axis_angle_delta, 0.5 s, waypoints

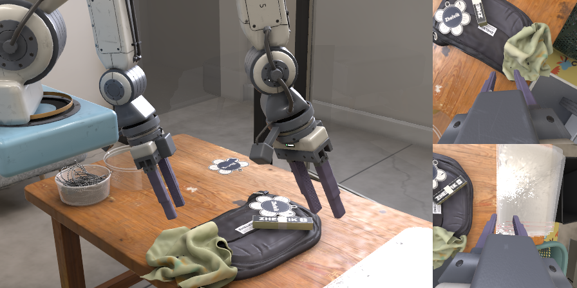R 617 -437 602, 29 -23 -93, -7 -97 22, 36. L 541 -157 530, 17 -29 -94, -84 -54 1, 40. Camera -44 -890 1018, 64 68 -36, 72 -69 -2

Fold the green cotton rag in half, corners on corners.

left position: -0.3 0.1 -0.1; rotation: 0.41 -0.03 -0.91 3.1; gripper: 4.1
